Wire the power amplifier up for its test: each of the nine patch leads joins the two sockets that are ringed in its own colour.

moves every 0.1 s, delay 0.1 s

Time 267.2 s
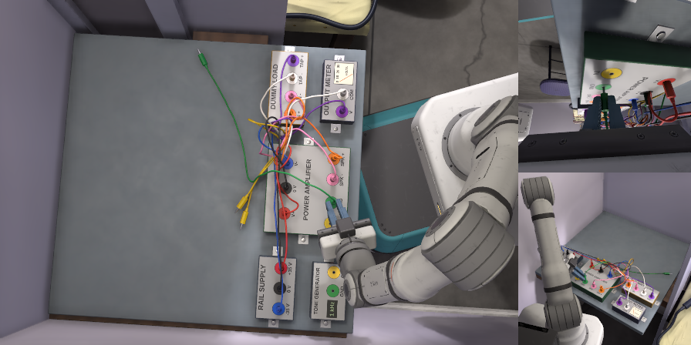C584 R539840271482567572403499476011e569712250

R500503500
R500507501
R500509500
R500509500
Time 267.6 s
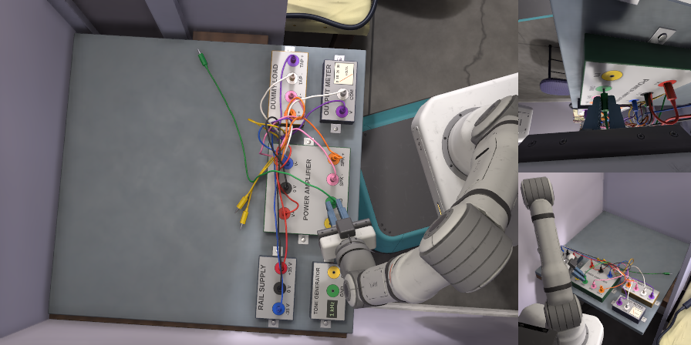C584 R539841271482566572403499476011e568713249

R500510501
R500511501
R500509500
hold
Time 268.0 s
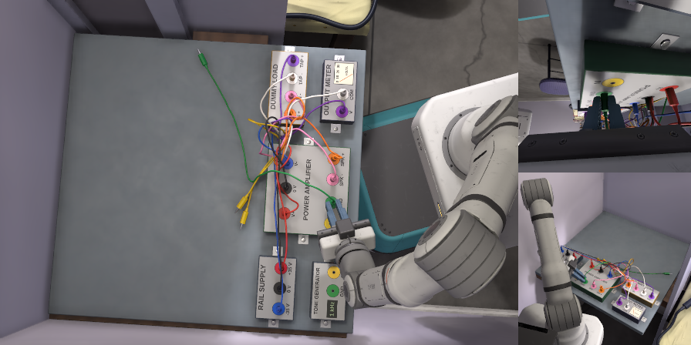C584 R539843271481565574403499476011e567716247

R500504500
R500500500
R500499500
hold
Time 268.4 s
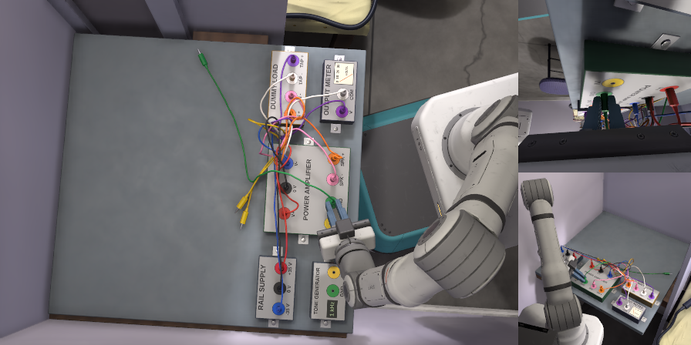C584 R539843271482566573403500476011e567715247

hold
R500499500499500500510
hold
hold
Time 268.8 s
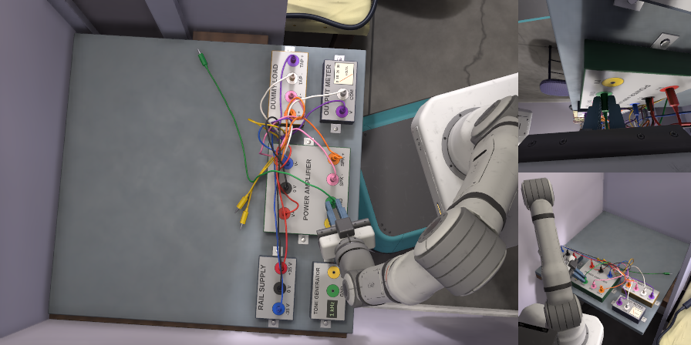C584 R539843271482567572403499476011e567715248

hold
R501497497
R502493493
R503488488
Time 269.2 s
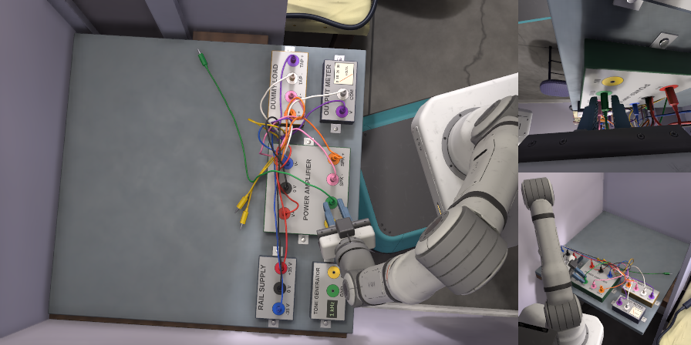C584 R539842270482567572403499476021e568714248

R505484484
R502478485498502500500
R496471492493505501500
R487470499487509499500
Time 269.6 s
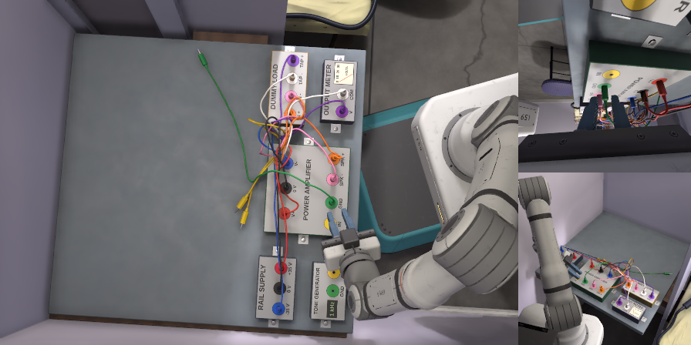C584 R540836264482568571403499477021e573710250

R481473504482514494500
R475479506479516490500
R473484508477516489500
R472488509476514491500
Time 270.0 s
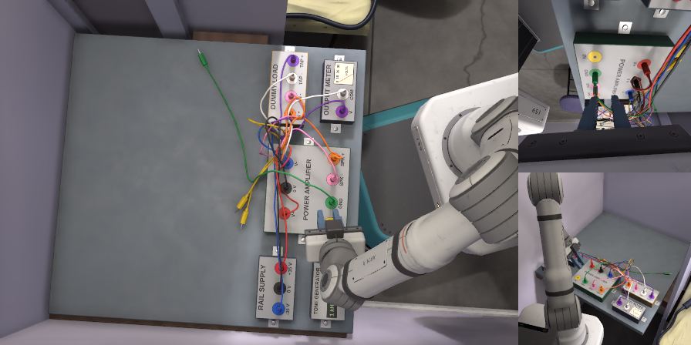C584 R533824265500584554400503495021e575700267

R471491509475512492500
R470494510473510494500
R468496511472509497500
R467498512472507500500
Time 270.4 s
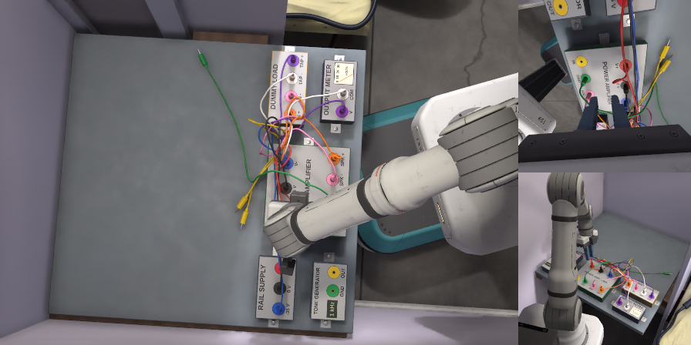C584 R520820269519597518402517510021e571698282

R466501512471506503500
R463506513472506507500
R460511515473506511500
R463517515477505511500
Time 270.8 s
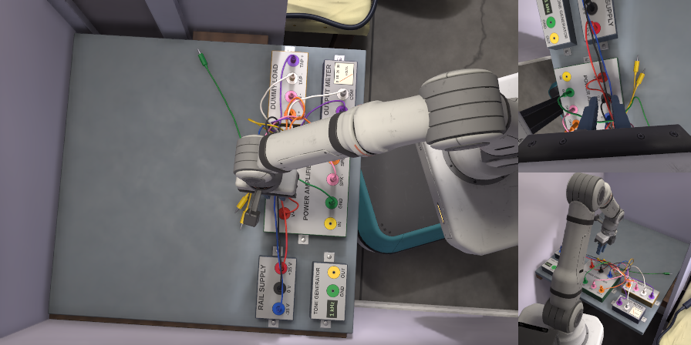C584 R505821274515596475403519513021e563700295

R469523513483504509500
R478525508490503506500
R489523503496501502500
R496515501499500500500
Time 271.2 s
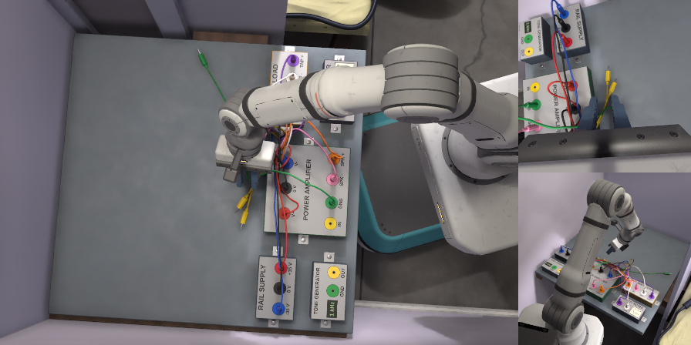C584 R492830279501587450402510516021e552708304

R499506500
R501501500
hold
hold
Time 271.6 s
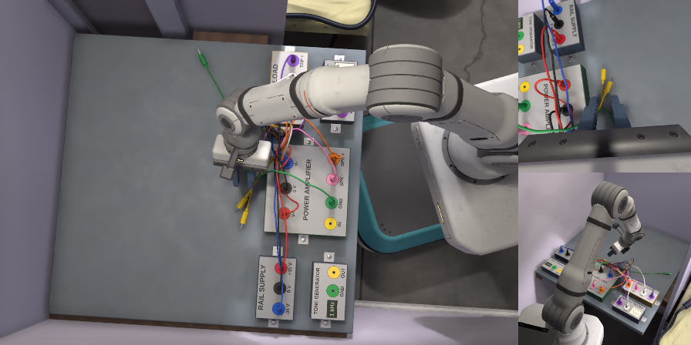C584 R491834280501586449402510516021e549711305

R498505490499504499500
R497511480498509498500
R497520478497513498500
R497526483497514498500
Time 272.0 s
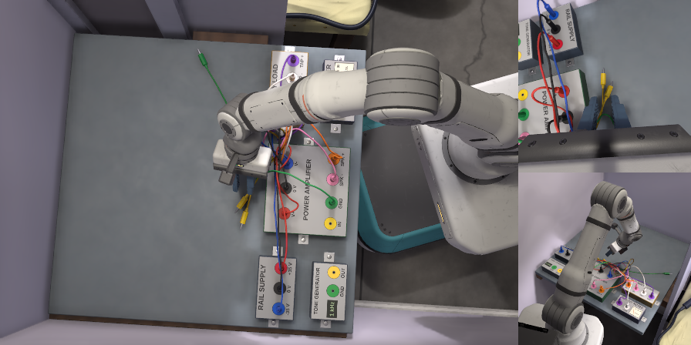C584 R490836275499586448403512521021e547712303

R498529490498512498500
R499529495498509498500
R500523498499505499500
R500517500
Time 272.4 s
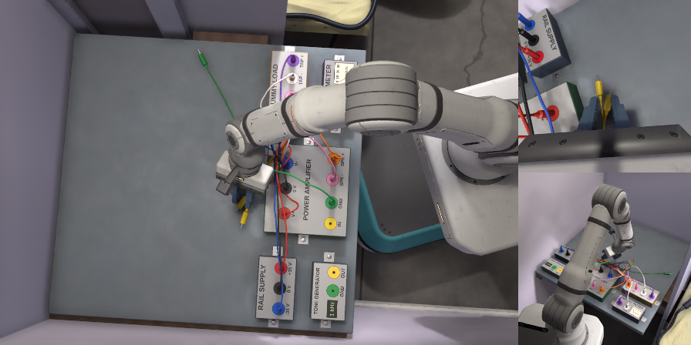C584 R490848270493584446409516537021e541718301

R500510500
R500505500
hold
R500500500
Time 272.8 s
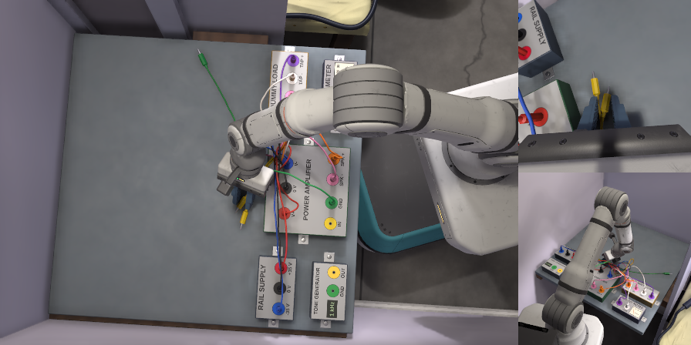C584 R490853270492584446409516539021e538722301

R500500500500500500479
hold
hold
hold
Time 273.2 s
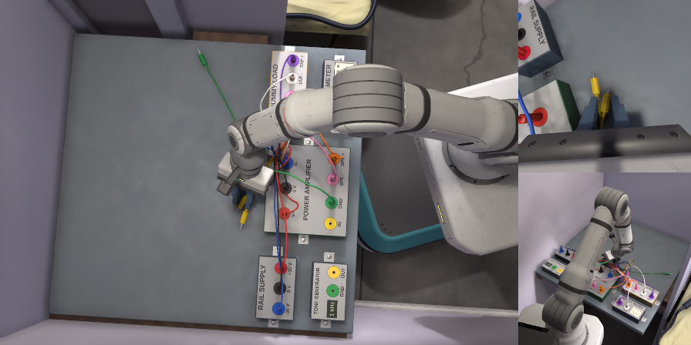C584 R490853270492584446409516539017e538722301

hold
hold
hold
hold
R500489499500500502500
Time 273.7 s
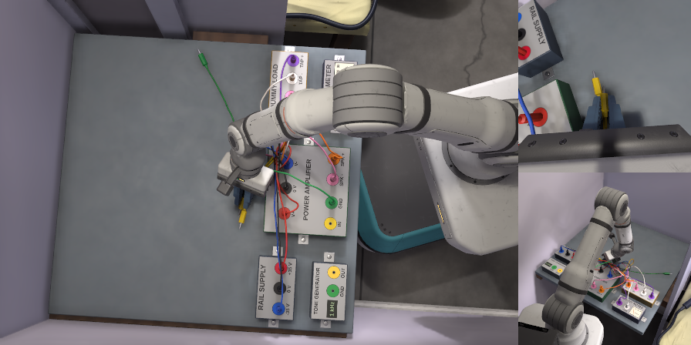C584 R490853270492584446409516539011e538722301

R499477497500500504500
R501465495501499507500
R504457492502498508500
R509451489503497511500
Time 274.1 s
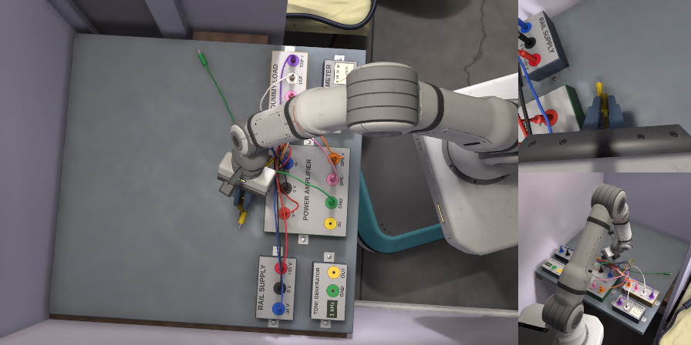C584 R489845269487584447408511538011e544715300

R513450487505496514500
R518454486508495515500
R521459485510495516500
R525465484512494517500
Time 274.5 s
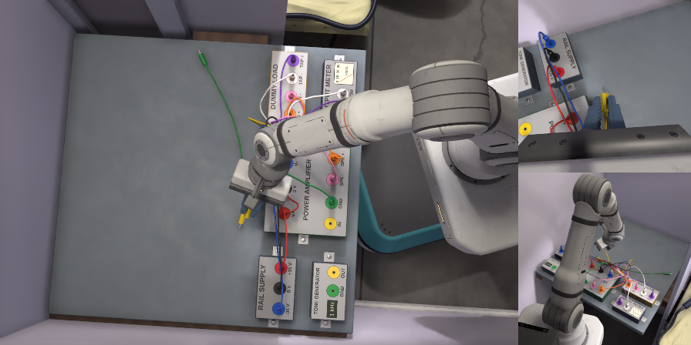C584 R495824264474584452406490533011e564700296

R527469484514493517500
R528474484516492517500
R529478484518492516500
R530484486520491514500
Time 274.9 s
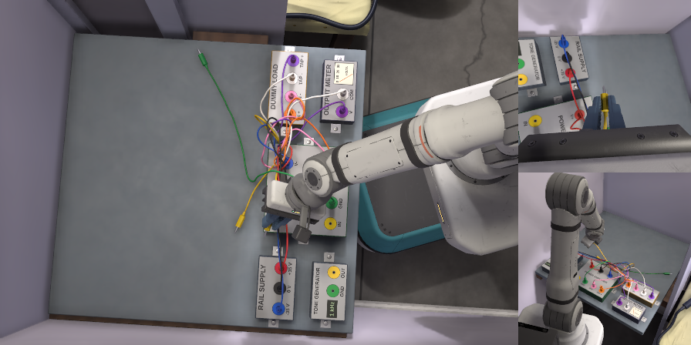C584 R506811257456583466410461519011e588690292

R529488488520490512500
R526493489521490510500
R525498491521491508500
R524502493522491505500
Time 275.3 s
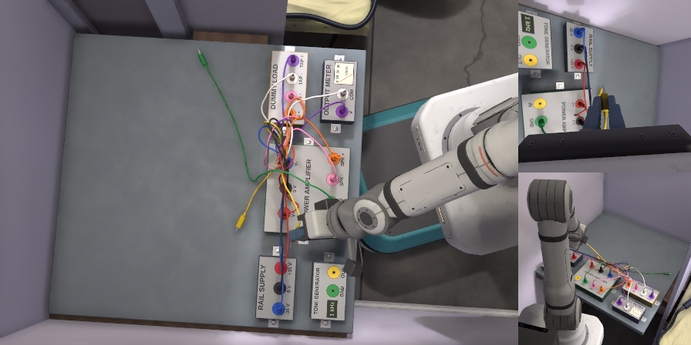C584 R518805252444581483419442491011e603687293

R522504495523491503500
R522508497524492501500
R522512499524493500500
R523517504526494497500
